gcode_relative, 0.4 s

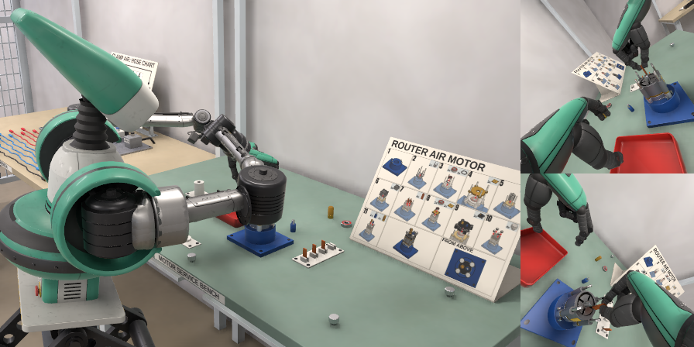R 495 147 148, 13 -19 -97, 96 25 8, 0, tips 15 40 124, 16 54 126, 6 44 67, -10 42 59, -22 41 53. L 530 327 123, 24 -24 -94, -64 69 -34, 68, tips 15 -5 125, 24 -88 126, 6 -88 126, -10 -40 66, -21 -39 59. Base. Camera -81 -1155 722, 37 86 -34, 92 -39 1

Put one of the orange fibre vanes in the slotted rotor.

T1 G91 G1 X-0.4 Y2.4 Z-1.4 A0.5 B-0.1 C-1.0 S0.0
